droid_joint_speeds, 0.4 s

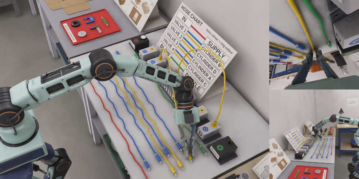R joints 5 71 -15 53 -34 67 -67, 620 -319 23, -21 -68 -70, 95 -30 0, 12. Torso joints 377. Base. Camera 149 -757 1121, 29 58 -76, 90 -44 0

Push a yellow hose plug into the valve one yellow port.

[0.07, -0.49, 0.12, 0.40, 0.27, -0.15, 0.24, 1.00, 0.000, 0.000, 0.000, 0.000]
